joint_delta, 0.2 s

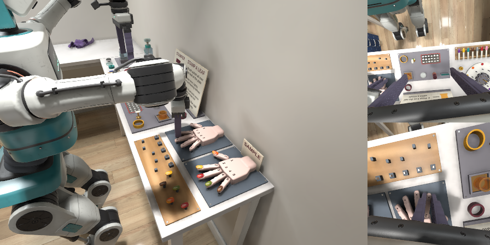R joints 100 28 -114 91 -81 71 -98, 491 -138 28, 0 0 -100, 39 92 0, 15. L joints 126 42 -100 105 -61 97 -118, 403 179 269, 0 0 -100, 0 100 0, 128. Torso joints 324. Base. Camera 214 -725 556, 37 72 -59, 89 -46 0

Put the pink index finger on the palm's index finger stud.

R500500500501499499501510 B500500500
